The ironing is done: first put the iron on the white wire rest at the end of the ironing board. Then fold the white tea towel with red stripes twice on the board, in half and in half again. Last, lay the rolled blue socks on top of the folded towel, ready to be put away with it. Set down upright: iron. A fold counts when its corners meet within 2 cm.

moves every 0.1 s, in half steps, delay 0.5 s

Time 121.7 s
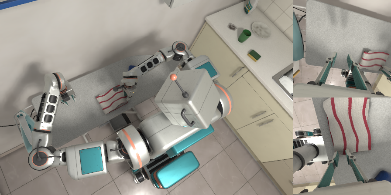C564 R516804389500600500441500581027e586727435 L432778363507600505583491555041e426733278

R541494564
R518496585
R487498600
R457502602502498499500
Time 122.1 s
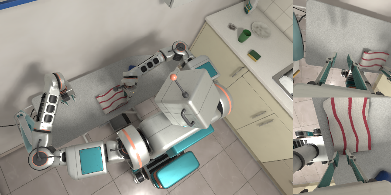C564 R517804391500600500441500581027e588727436 L432778363507600505583491555041e426733278

R440504595502494499500e481508490
R440506575e471508484
R449504554500494500500
R469504530
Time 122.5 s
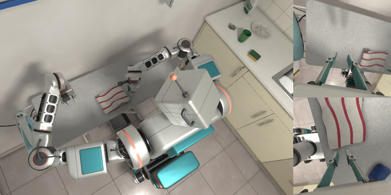C564 R521804402500600499441500581027e596725441 L432778363507600505583491555041e426733278

hold
hold
R498500501
hold
